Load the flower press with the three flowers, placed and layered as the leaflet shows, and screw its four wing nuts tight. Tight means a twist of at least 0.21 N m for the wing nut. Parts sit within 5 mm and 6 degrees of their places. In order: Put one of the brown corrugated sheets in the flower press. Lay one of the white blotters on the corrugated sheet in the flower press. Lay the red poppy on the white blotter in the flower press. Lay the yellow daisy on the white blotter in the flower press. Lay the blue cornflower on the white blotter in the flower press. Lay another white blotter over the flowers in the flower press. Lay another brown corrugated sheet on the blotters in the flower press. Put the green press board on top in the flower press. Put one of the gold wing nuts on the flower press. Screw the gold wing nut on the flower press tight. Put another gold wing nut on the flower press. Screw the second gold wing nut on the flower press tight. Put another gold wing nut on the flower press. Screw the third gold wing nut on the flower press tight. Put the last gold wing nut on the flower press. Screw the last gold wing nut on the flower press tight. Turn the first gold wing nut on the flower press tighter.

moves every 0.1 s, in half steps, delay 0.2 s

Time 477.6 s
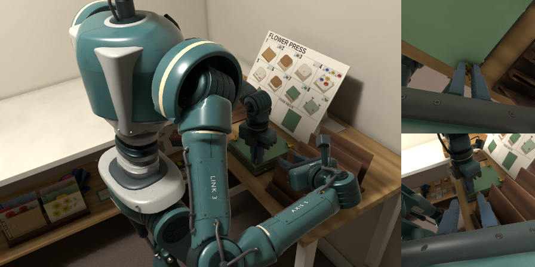C536 R537649421471538588595500532032e487628337 L523685463500600500566500425012e478611521

L497502499499620498500
L497502499499620498500
L497502499500618500500
L497502499500620500500
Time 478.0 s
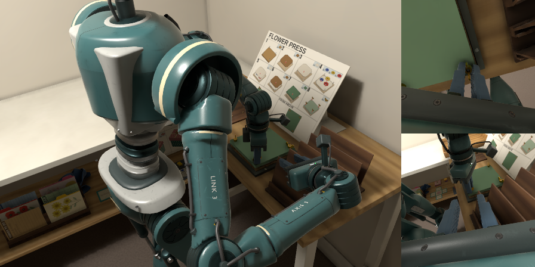C536 R537649421471538588595500532032e487628337 L523685463500600500483500402012e481606521

L497502499500620500500
L497502499499620498500
L497502499499620498500
L497502499500604500527
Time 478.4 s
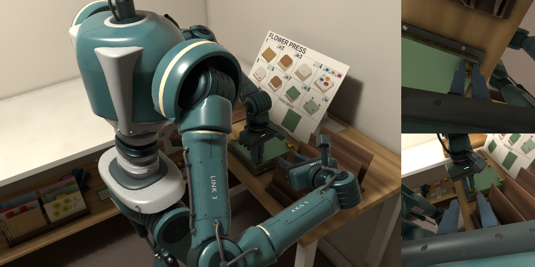C536 R537649421471538588595500532032e487628337 L523684463500600501412500452012e483601520

L497502499501520502500
L500500500500430500500
L502498499500388500500
L500498500500380500500
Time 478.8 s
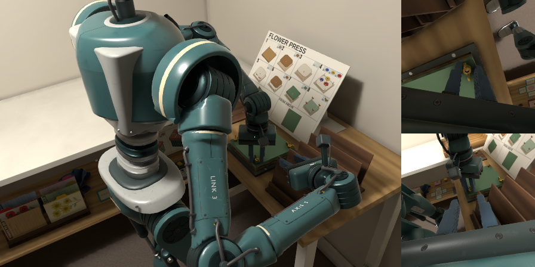C536 R537649421471538588595500532032e487628337 L523685463500600501400500509026e484599519

L500500500500380500500e493512504
L500500500501380502500
L500500500501382502500
L501500502500382500500
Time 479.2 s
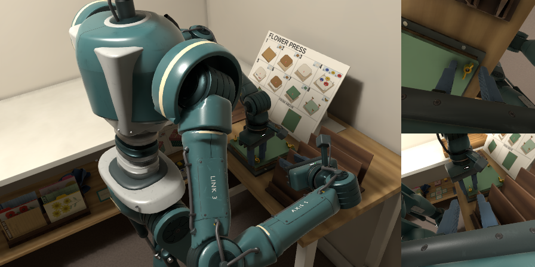C536 R537649421471538588595500532032e487628337 L523685463500600500429500430039e483602520

L500500500500380500500
L500500500500382500500
L500500500501382502500
L503500501501382502462
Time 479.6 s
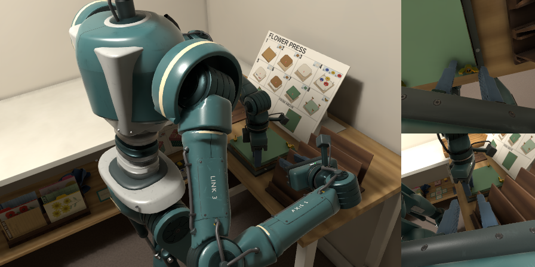C536 R537649421471538588595500532032e487628337 L523685463500600500511500401039e480607521

L501500502501380502500
L500500500500398500500
L499500498500480500500
L500500500500570500500
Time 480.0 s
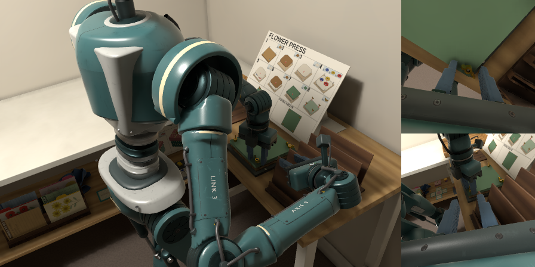C536 R537649421471538588595500532032e487628337 L523685463500600500584500446039e478612521

L500500500500612500500
L499500498499618498500
L500500500499620498500
L500500500500620500500
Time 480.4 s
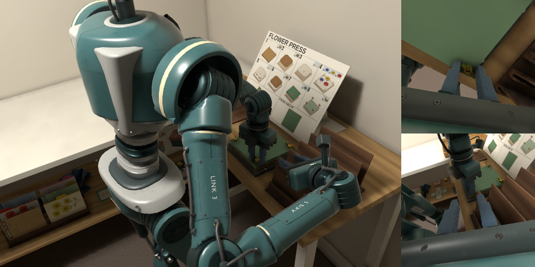C536 R537649421471538588595500532032e487628337 L523685463500600500566501425022e479611521

L500500500500620500500
L499500498499618498500
L499500498499618498500
L499500498499620498500
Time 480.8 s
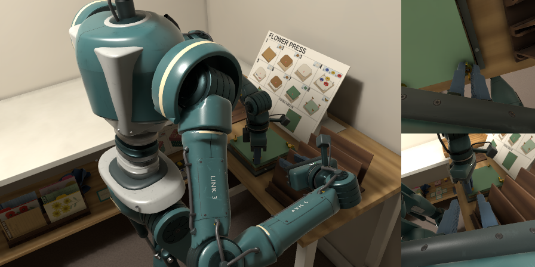C536 R537649421471538588595500532032e487628337 L523685463500600501482500402012e481605520

L499500498499618498500
L497500499498618501500
L497500499498620501500
L497500499500612500500
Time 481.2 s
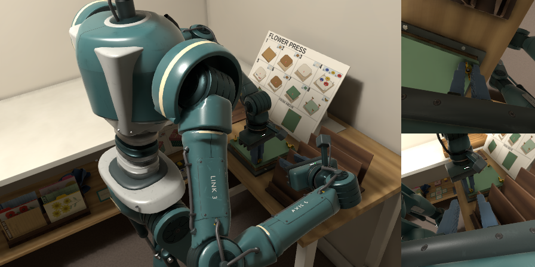C536 R537649421471538588595500532032e487628337 L523685464500600501413501452012e483601520

L497500499500570500500
L497500499500526500500
hold
hold
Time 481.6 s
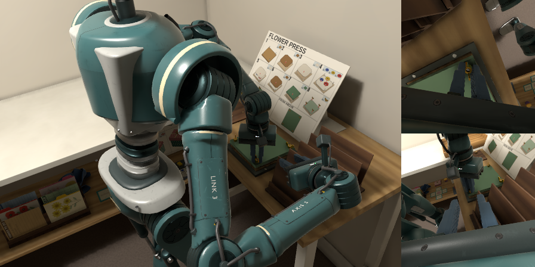C536 R537649421471538588595500532032e487628337 L523685464500600501403500524012e485598519

L497500499498450501527
L497500499498400501500
L497500499501380502500
L500500500501380502500
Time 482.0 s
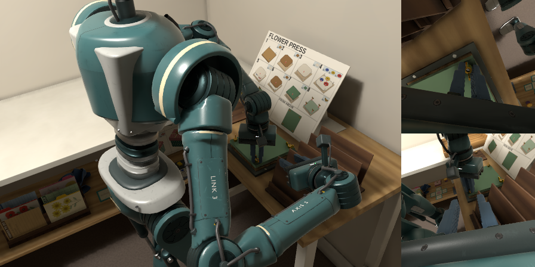C536 R537649421471538588595500532032e487628337 L523685464500600500401500512012e484598520

L503500501501380502500
L501500502500380500500
L500500500500380500500e492514503
L500500500501380502500
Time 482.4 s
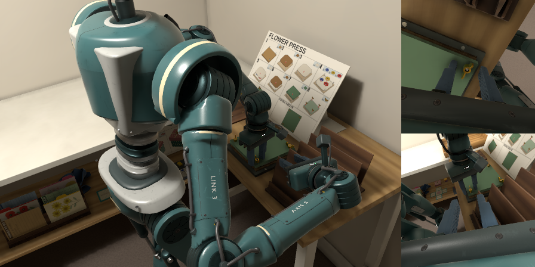C536 R537649421471538588595500532032e487628337 L523685463500600500428500430039e482603520

L502500499501380502500
L501500502503382501500
L501500502501382502500
L501500502500380500462
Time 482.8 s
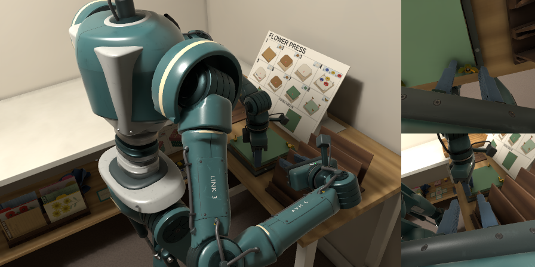C536 R537649421471538588595500532032e487628337 L523685463500600500511500401039e480607521

L500500500500382500500
L500500500500396500500
L500500500500474500500
L500500500500558500500
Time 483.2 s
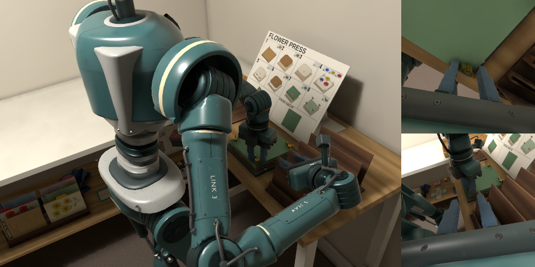C536 R537649421471538588595500532032e487628337 L523685463500600500584500446029e478612521

L499500498500598500500
L499500498502604499500
L497500499502606499500
L497500499500606500500
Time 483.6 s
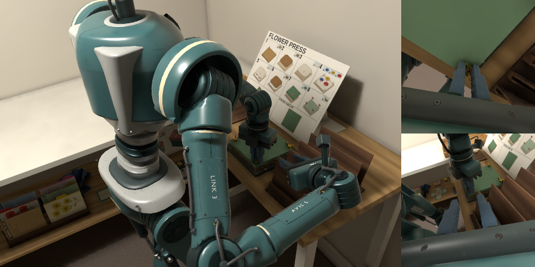C536 R537649421471538588595500532032e487628337 L523685463500600500564500423012e479610521

L497500499500604500500
L497500499500606500500
L497500499498606501500
L497500499498606501500
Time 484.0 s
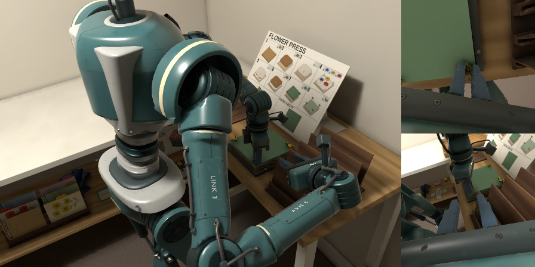C536 R537649421471538588595500532032e487628337 L523685463500600501500501400012e481606521

L497500499500606500500
L497500499500606500500
L497500499500606500500
L497500499498598501500
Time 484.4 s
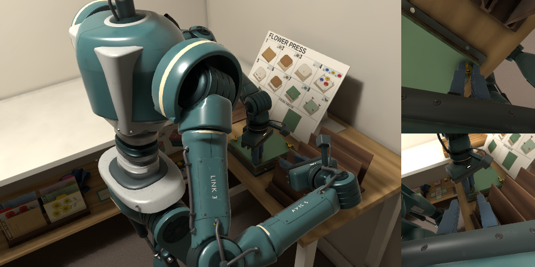C536 R537649421471538588595500532032e487628337 L523685463500600501429500430012e483602520

L497500499498560501500
L497500499500522500500
hold
hold
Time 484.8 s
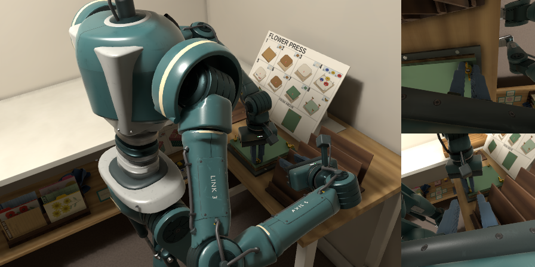C536 R537649421471538588595500532032e487628337 L523685463500600500401500487012e484599520

L497500499500546500500
L497500499500592500500
L497500499498608501500
L497500499498610501500
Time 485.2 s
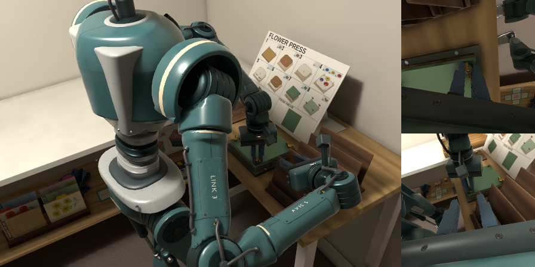C536 R537649421471538588595500532032e487628337 L523685463500600501400500503012e484599519

L497500499500610500500
L497500499499612498500
L497500499500612500500
L497500499500606500500
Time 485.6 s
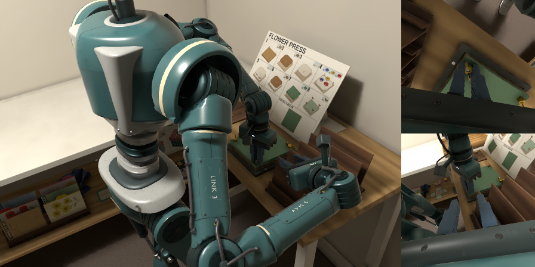C536 R537649421471538588595500532032e487628337 L523685463500600501432500574012e486596519

L497500499500568500500
L497500499500526500500
hold
hold
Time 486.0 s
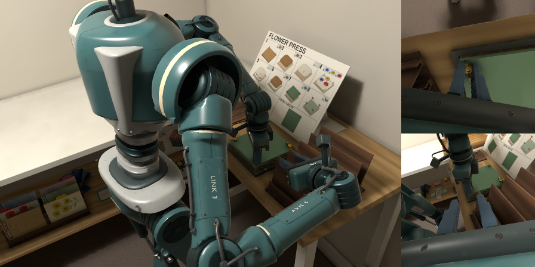C536 R537649421471538588595500532032e487628337 L523685464500600501493499600012e486594518

L497500499500550500500
L497502499498588501500
L497502499498568501500
hold
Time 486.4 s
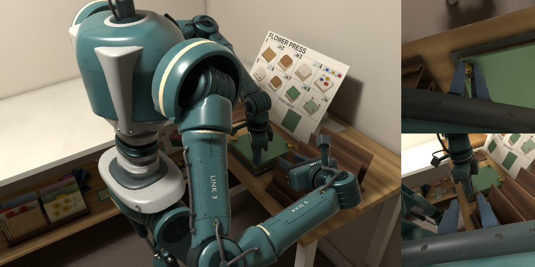C536 R537649421471538588595500532032e487628337 L523685464500600501508499600012e486593518

L496500498500508500500
hold
hold
L496500498500550500500
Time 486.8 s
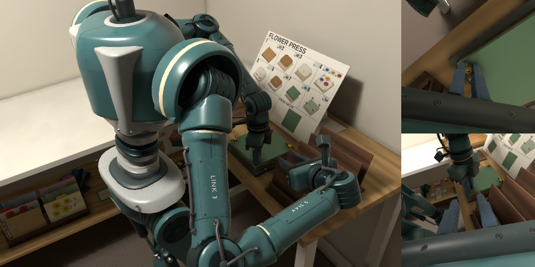C536 R537649421471538588595500532032e487628337 L523685464500600501536499593012e487593518

L496500498498590501500
L496500498498568501500
hold
hold
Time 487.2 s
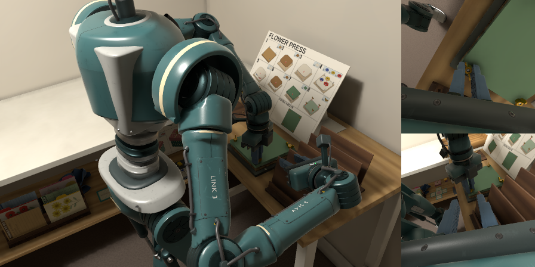C536 R537649421471538588595500532032e487628337 L523685464500600501568500574012e487592517

hold
L496500498500504500510
L496500498500504500508
hold
hold
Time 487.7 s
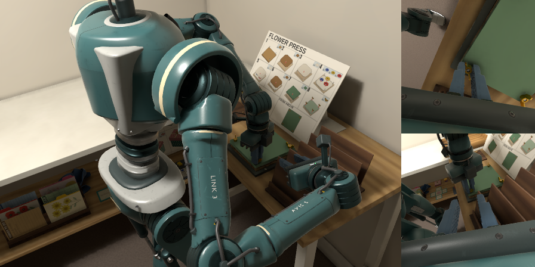C536 R537649421471538588595500532032e487628337 L523685463500600501571499570015e487592517

L501500502498474501518
L501500502500426500500
L500500500500392500500
L500500500500384500500
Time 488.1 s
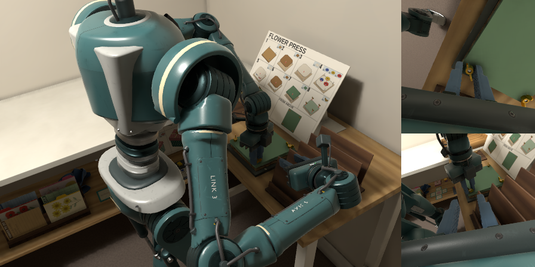C536 R537649421471538588595500532032e487628337 L523685463500600500567500575022e487592517

L500500500501382502500e498506501
L500500500501380502500
L502500499500380500500
L500500500500380500500
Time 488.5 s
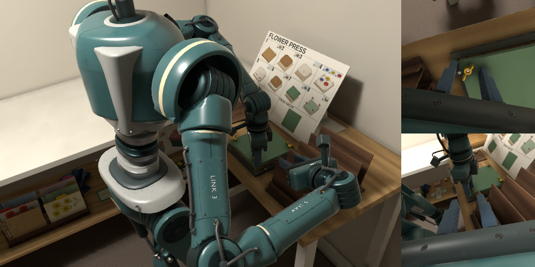C536 R537649421471538588595500532032e487628337 L523685463500600500488500599038e486594518

L500500500501382502500
L500500500501382502500
L501500502500382500500
L500500500500380500500
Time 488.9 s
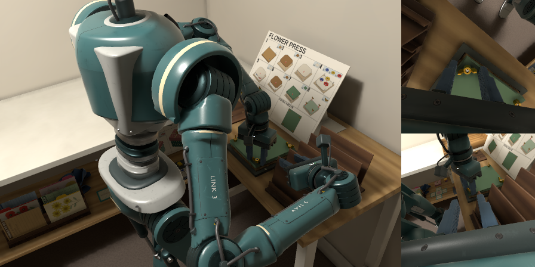C536 R537649421471538588595500532032e487628337 L523685463500600500415500552038e485596519

L500500500501380502462
L502500499503380501500
L500500500500406500500
L500500500500454500500
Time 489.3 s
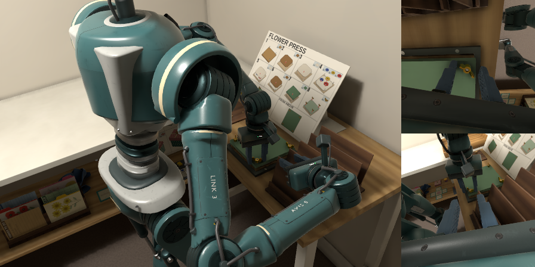C536 R537649421471538588595500532032e487628337 L523685463500600500406500467036e484600520

L500500500500514500500
L499500498500570500500
L499500498500578500500
L499500498500544500500
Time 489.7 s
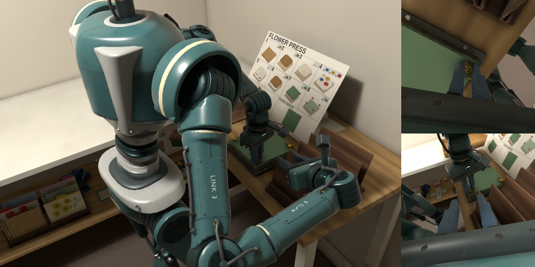C536 R537649421471538588595500532032e487628337 L523685464500600500420500441013e483601520

hold
hold
L499500498498528501500
L499500498498548501500
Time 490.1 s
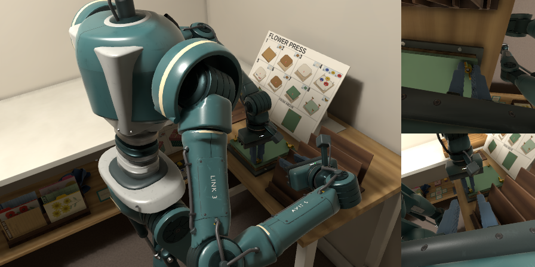C536 R537649421471538588595500532032e487628337 L523684464500600501407500464013e484600520

L499500498498536501500
L499500498500516500500
hold
hold
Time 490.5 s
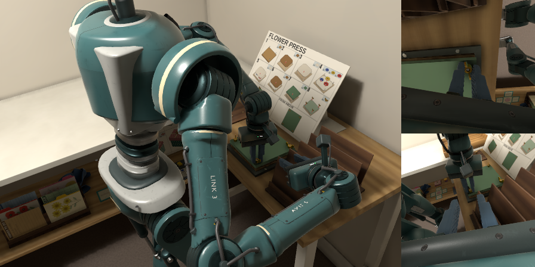C536 R537649421471538588595500532032e487628337 L523684464500600501401500483013e484599520

L499500498498528501500
L499502498498548501500
L499502498497536499500
L499500498498516501500
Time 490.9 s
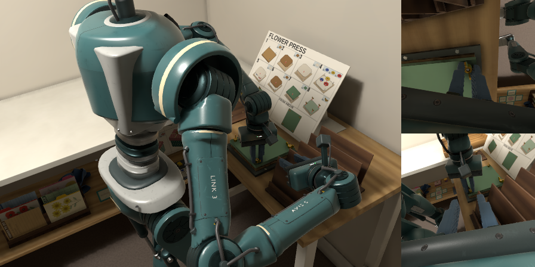C536 R537649421471538588595500532032e487628337 L523684464500600501400500491013e484599519

hold
L498500497500506500500
hold
hold
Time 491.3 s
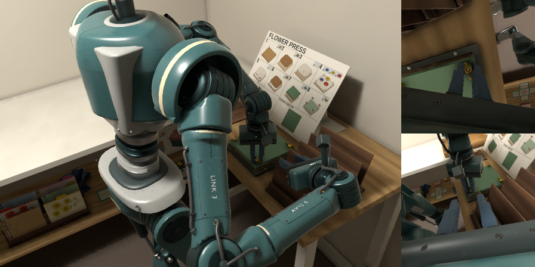C536 R537649421471538588595500532032e487628337 L523685464500600501400500505014e484598519

L498500497498526501500
L498500497498544501500
L497500499498536501500
L497500499
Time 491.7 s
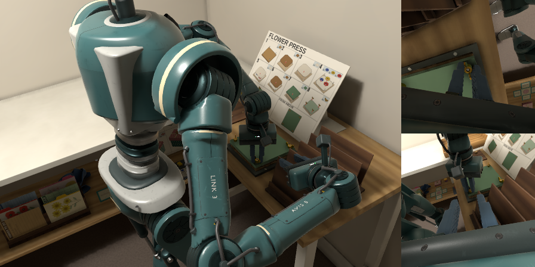C536 R537649421471538588595500532032e487628337 L523685464500600501401500510016e485598519

L497500499500510500500
hold
hold
L497500499498508501510
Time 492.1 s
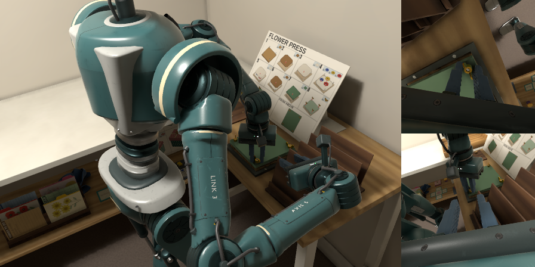C536 R537649421471538588595500532032e487628337 L523685464500600500403500522020e485598519

L497500499498508501509
hold
hold
L500496500
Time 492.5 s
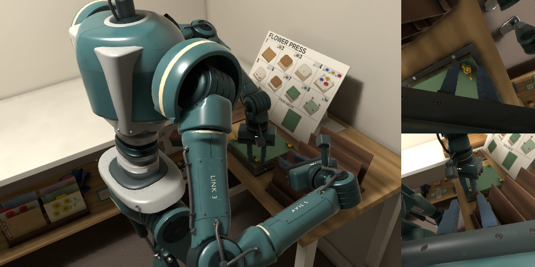C536 R537649421471538588595500532032e487628337 L523685463500600500403500525029e485598520

L500474500501498502500
L499452503501488502500
L495458515500458500500
L487474525500426500500
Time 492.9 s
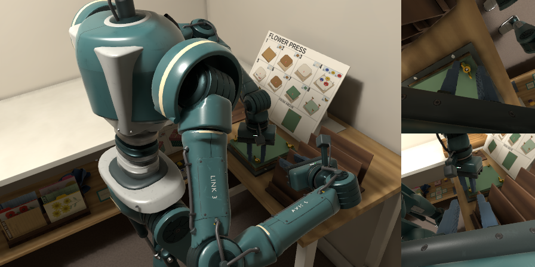C536 R537649421471538588595500532032e487628337 L523682463500600500403500525029e485596520

L484488531501404502500
L484498531501396502500
L484502531501394502500e478502533
L483500534501396502500
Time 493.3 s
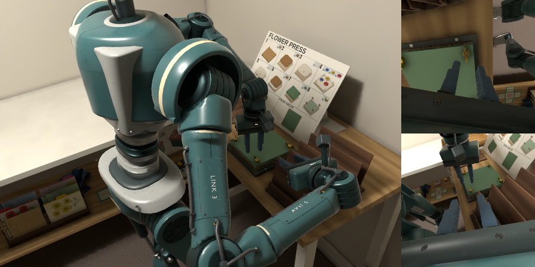C536 R537649421471538588595500532032e487628337 L520676468500600500403500477029e482593526

L483500534501396502500
L482500532501394502500
L482500532501394502500
L482500532501396502500
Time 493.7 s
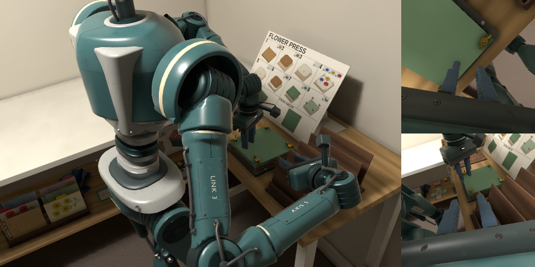C536 R537649421471538588595500532032e487628337 L517676475499600500448499414029e477595533

L483500534501394502500
L485502533501394502500
L484504531501394502500
L484504531501396502500
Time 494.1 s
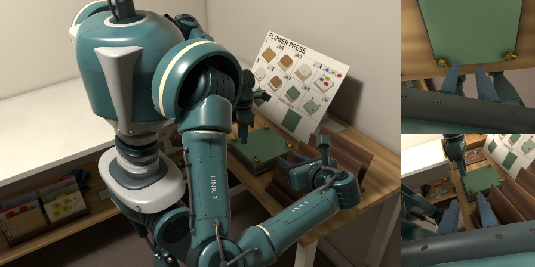C536 R537649421471538588595500532032e487628337 L513676482499600499525500403029e470598539

L482504532501400502500e468514520
L486506530501404502500e469512519
L489506523501424502500
L491504515501448502500
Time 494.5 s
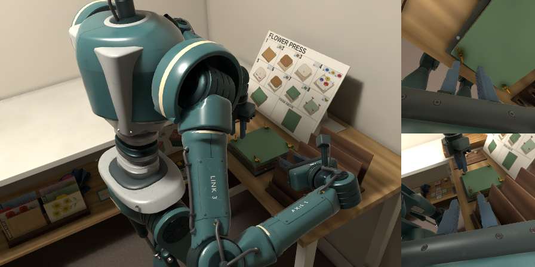C536 R537649421471538588595500532032e487628337 L509676489499600499586500449029e462602544

L495500508502474499500
hold
hold
L500502500500500500500
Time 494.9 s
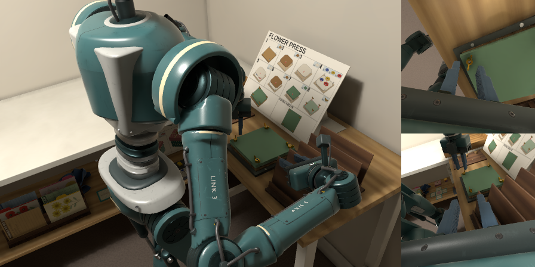C536 R537649421471538588595500532032e487628337 L507677492499600500599500488029e458604546

L500504500
L503516501
L506528501503502501500
L503532501
